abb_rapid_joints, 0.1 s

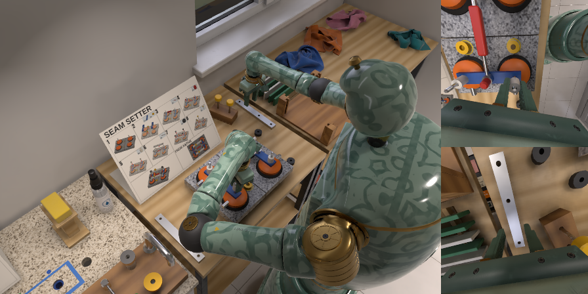R joints 51 36 -24 53 79 -112 -131, 544 -463 63, 1 0 -100, 30 95 0, 40. L joints 72 14 -84 105 107 -117 8, 375 1 131, 0 0 -100, -87 50 0, 20. Torso joints 365. Base. Camera 114 613 1123, 30 -57 -77, -87 -49 2
T_ROB_R: MoveAbsJ [50.8,36.4,-24.1,53.2,79.0,-112.3,-131.1], vmax, fine, tool0;
T_ROB_R: g_MoveTo 39.7;
T_ROB_L: MoveAbsJ [72.1,13.8,-84.5,104.8,106.8,-117.1,8.3], vmax, fine, tool0;
T_ROB_L: g_MoveTo 20.0;
Set_torso [365.5];
Set_base [0.0,0.0,0.0];

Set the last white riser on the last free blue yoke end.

T_ROB_L: MoveAbsJ [69.9,13.7,-84.9,103.7,103.6,-115.8,6.7], vmax, fine, tool0;
T_ROB_L: g_MoveTo 16.9;
